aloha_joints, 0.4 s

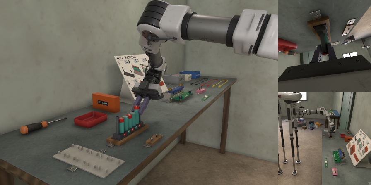R joints -2 103 121 81 86 108 19, 741 -142 77, 0 74 -67, -100 1 0, 20. Torso joints 637. Base. Camera 320 520 323, 52 -83 -22, -85 -53 -1
[-0.042, 1.805, 2.121, 1.410, 1.493, 1.876, 0.338, 0.18, 0.637, 0.000, 0.000, 0.000]

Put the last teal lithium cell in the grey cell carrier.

[-0.058, 1.804, 2.111, 1.422, 1.493, 1.854, 0.336, 0.09, 0.637, 0.000, 0.000, 0.000]
